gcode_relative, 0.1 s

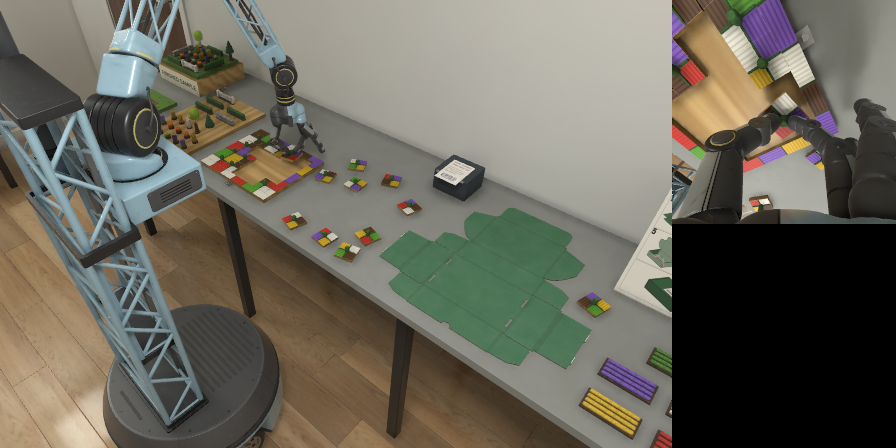R 603 75 64, 0 0 -100, 86 -51 0, 9, tips 0 -17 176, 30 99 175, 0 15 178, -30 101 173. Base. Camera -286 -1078 999, 51 54 -66, 71 -70 -2

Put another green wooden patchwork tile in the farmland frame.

G91 G1 X-23.6 Y-9.0 Z-0.5 A-0.2 B-0.1 C-3.1 S0.0
M100 (index) 0.0 -2.4 1.2
M100 (ring) 0.0 -1.2 0.0
